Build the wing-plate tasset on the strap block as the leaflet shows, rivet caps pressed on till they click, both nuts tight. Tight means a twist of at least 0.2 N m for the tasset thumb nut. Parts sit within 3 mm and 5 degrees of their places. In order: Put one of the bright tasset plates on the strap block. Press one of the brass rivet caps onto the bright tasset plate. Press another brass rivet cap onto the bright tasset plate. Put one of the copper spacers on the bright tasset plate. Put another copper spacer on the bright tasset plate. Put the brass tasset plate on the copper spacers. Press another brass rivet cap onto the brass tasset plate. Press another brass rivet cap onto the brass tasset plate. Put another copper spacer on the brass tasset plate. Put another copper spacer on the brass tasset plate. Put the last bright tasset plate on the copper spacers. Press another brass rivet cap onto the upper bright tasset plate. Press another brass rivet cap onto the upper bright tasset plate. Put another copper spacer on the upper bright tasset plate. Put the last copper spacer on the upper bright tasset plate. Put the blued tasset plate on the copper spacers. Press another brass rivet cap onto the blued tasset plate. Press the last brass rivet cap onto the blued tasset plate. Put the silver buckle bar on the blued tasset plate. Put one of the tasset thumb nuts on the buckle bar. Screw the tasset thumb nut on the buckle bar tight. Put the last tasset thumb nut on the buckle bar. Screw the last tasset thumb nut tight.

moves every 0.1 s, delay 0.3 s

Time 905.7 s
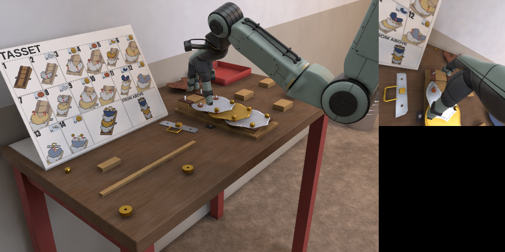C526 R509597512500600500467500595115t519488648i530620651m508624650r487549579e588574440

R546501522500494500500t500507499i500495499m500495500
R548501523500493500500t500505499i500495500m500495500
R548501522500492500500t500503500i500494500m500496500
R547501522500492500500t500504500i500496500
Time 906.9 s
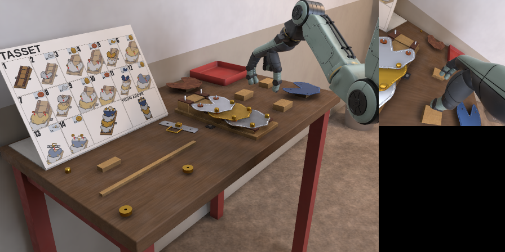C526 R563599537500600499440500580077t520507649i531603650m508603650r487549579e603576440

R547502522500494499500
R543501521500494499500
R536501518500495499500
R529500514500496499500
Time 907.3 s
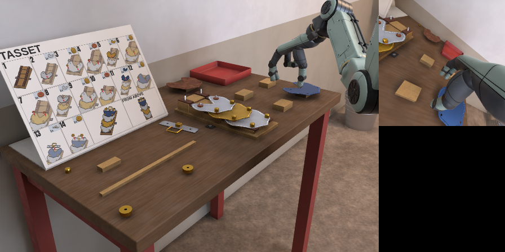C526 R585600547499600500431500572078t520508649i531604650m508604650r487549579e607574449

R519500509
R511500505
R504500502
hold
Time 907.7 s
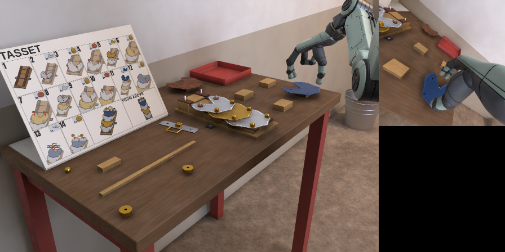C526 R601600555499600500425500566078t520508649i531604650m508604650r487549579e613571459

hold
R499506499t500499500i500501500m500501500
R499512499t500497500i500503500m500504500
R499516499i500503500
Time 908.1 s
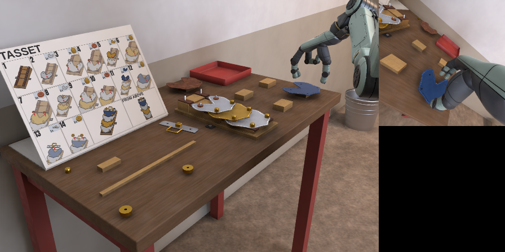C526 R604600557500600500425500566078t520508649i531604650m508604650r487549579e614570461

R499518500
R500515500
R500509500
R500503500
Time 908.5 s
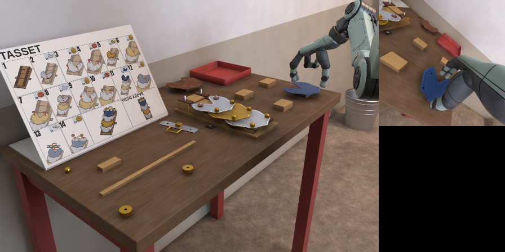C526 R604606556500600499425500566083t520505649i531607650m508608650r487549579e613571459

hold
Rt500501500i500498500m500498500
Rt500504500i500495500m500495500
R500500500500499500500i500495500
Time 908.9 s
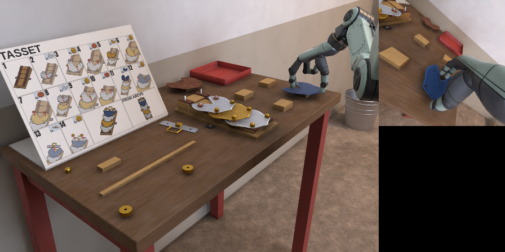C526 R604609556500600500425500566084t520505649i531607650m508608650r487549579e613571459

Rt500499500i500495500m500495500
Ri500495500m500495500
Ri500499500m500495500
Ri500501500m500495500
Rm500495500
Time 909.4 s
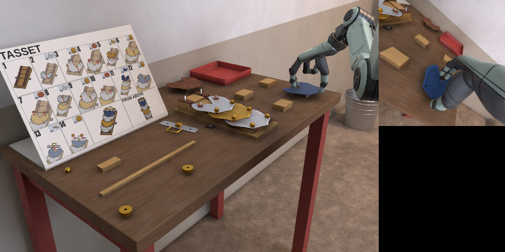C526 R604609556500600500424500565077t520507649i531603650m508603650r487549579e613571459

Rm500495500
Rm500495500
Rm500495500
Rm500495500
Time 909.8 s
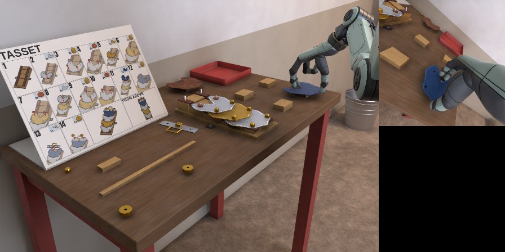C526 R604609556500600500424500565077t520504649i530602650m508598650r487549579e613571459

Rm500494500
hold
Rm499494500
Rm499494500
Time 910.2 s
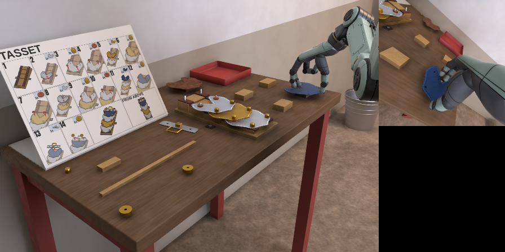C526 R604609556500600500424500565076t520504649i530602650m509595650r487549579e613571459

Rm500494499
Rm500494499
Rm500494500
Rt500504500i500497500m500497499
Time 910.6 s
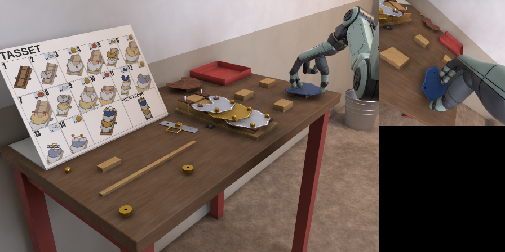C526 R604609556500600500424500565073t520504649i530602650m508589650r487549579e613571459

Rt500510500i500495500m500495498r500500497
R501502499t500513500i500493500m500493497r500500496
hold
Rr500500497
Rr500500497
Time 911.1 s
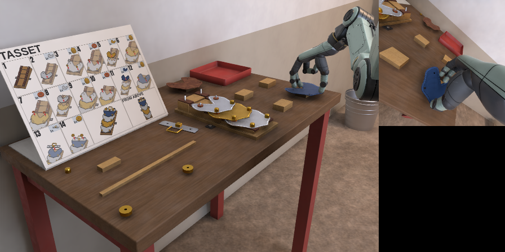C526 R604609557500600500424500565069t519507649i530600650m509589650r487549577e613571459

R500501499500500500500r500500497
Rr500501497
R500500499r500501497
R499494498
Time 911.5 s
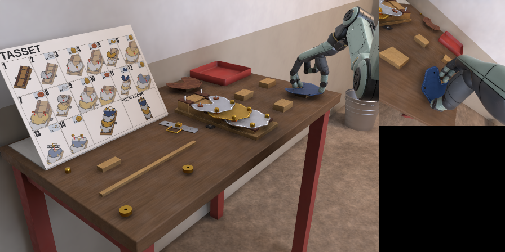C526 R604609557500600500424500566068t519507649i530600650m509589650r487549573e613571459

R495488496t501511500r500501497
R482484488
R468486479
R458489474r499501499
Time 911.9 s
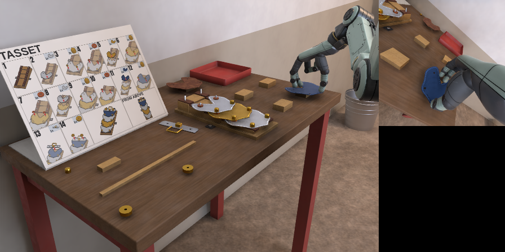C526 R604607556500600500424500566068t519507649i530599650m509588650r487550570e613571459

R455493473
R454495474
R453495475
R452495477
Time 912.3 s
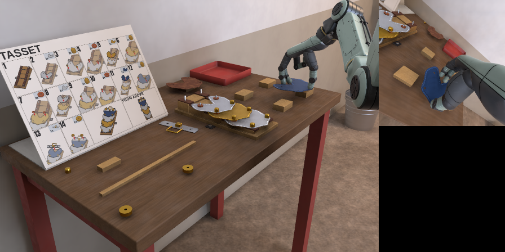C526 R589602547501600500425500566068t519507649i530599650m509588650r486551568e609574452

R452495478
R451495480
R450495482
R450495484
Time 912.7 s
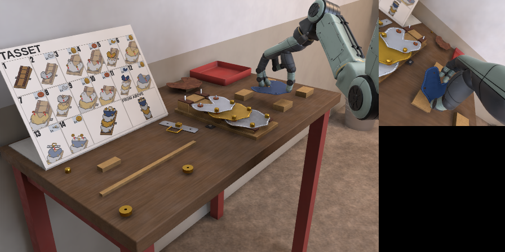C526 R565600535501600500425501566068t519507649i530599650m509588650r486551568e604576441

R449495485
R449494487
R448494489
R448495491
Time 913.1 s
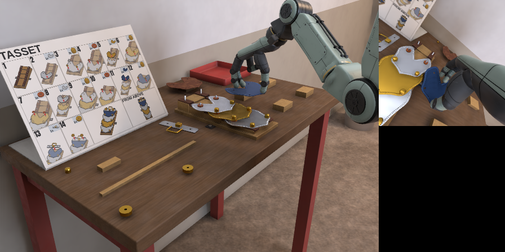C526 R545598528501600500425501566068t519507649i530599650m509588650r486551568e602576440

R451495493
R458497494
R466500495
R479504497
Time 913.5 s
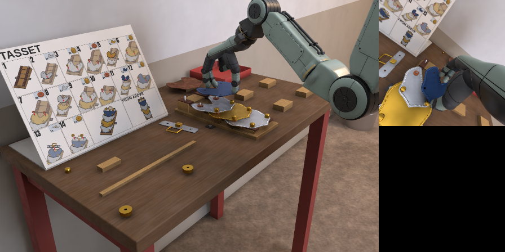C526 R522596524501600500424501566068t519507649i530599650m509588650r486551568e595575444

R491506499
R498504500
hold
hold
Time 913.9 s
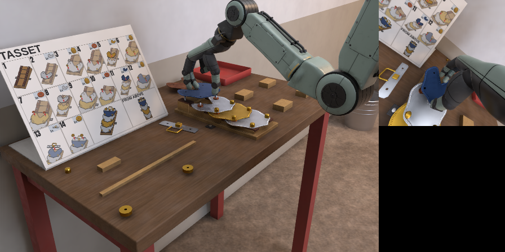C526 R510597522501600500424501565068t519507649i530599650m509588650r486551568e588573447

R500500501500497500500
R500501501500495500500
R500502501500496501500
R500502501
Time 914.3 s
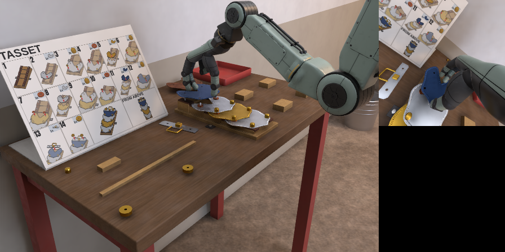C526 R509598522500600500424500565068t519507649i530599650m509588650r486551568e589573447

R501502500500500500500
R500502500
R500503500
R500502500
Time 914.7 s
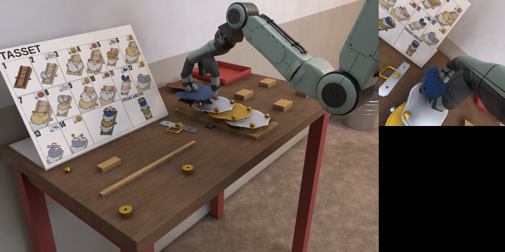C526 R509599522500600500421500561068t519507649i530599650m509588650r486551568e589573447

hold
hold
R500503500
R500506500
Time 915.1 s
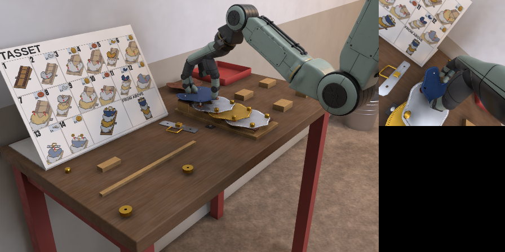C526 R509600522500600500421500561068t519507649i530599650m509588650r486551568e589573447

R500506500
R500505499
R500503499
R500501500
hold
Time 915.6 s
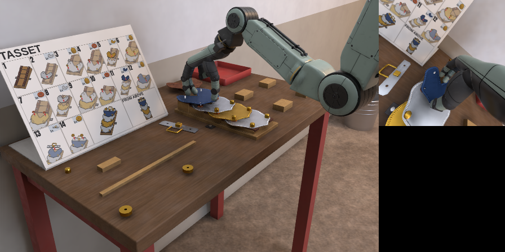C526 R509602522500600500421500561068t520507649i530599650m509588650r486551568e589573447

hold
R501500500i500496500m499494499
Rt500508500i500499500m499500499r501499502
Rt500502500i501504500m499511500r501499506
Rt500498500i501508500m499517500r501497511
Rt500496500i501508500m500518500
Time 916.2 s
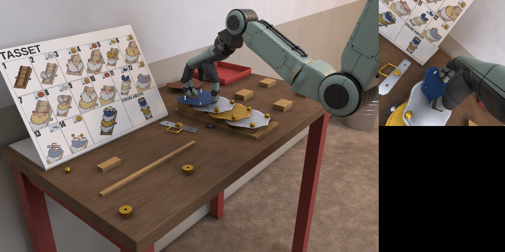C526 R510603522500600500421500561068t520507649i530599650m509588650r486551568e590573446

Rm500510500r500499506
Rt500498500i500501500
hold
R500499500
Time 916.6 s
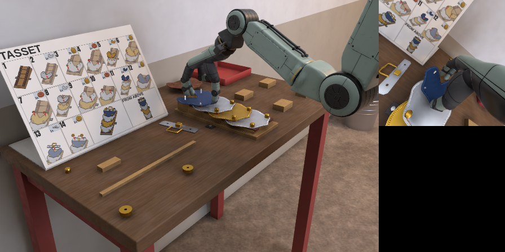C526 R510603522500600500421500561083t519505649i531607650m508606650r487548578e590573446

R500493500
R500486500
R500483500
R500484500
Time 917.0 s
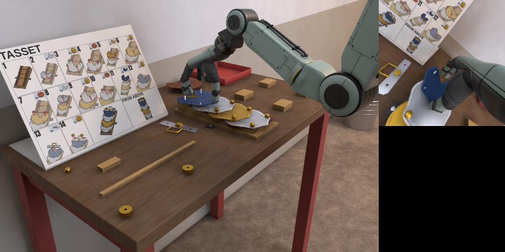C526 R510602522500600500421500561085t519504649i531608650m508608650r487548580e590573447

R500490500
hold
hold
hold
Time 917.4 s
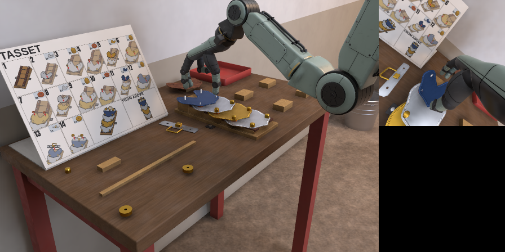C526 R510595522500600500421500561085t519504649i531608650m508608650r487548580e588573448

Rt500499500i498503500m499493499
Rt500493500i495509500m498474489
Rt500487500i493513500m499451464
Rt500486499i492510500m501456448
Rt501491498i494507498m502476455
Rt500496499
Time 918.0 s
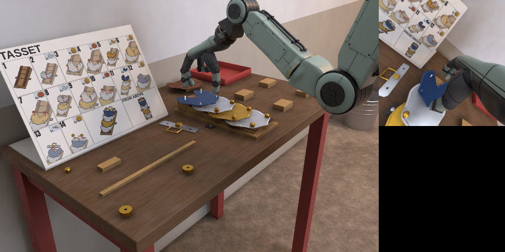C526 R510595522500600500421500561084t519502649i529612650m507597647r487548580e588573448

hold
Rt500499500
hold
R499500500t500502500i499498500
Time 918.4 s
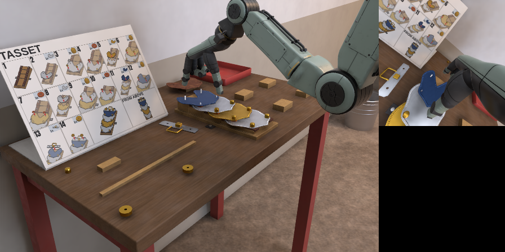C526 R510595522500600500421500561081t520488648i520622650m508553592r487548580e588573448

R497500497500499500500t500505501i499495500
R494500494500498500500t500508501i499493500
R489502488500496500500t500510501i500494499
R483503482500494500500t500510501
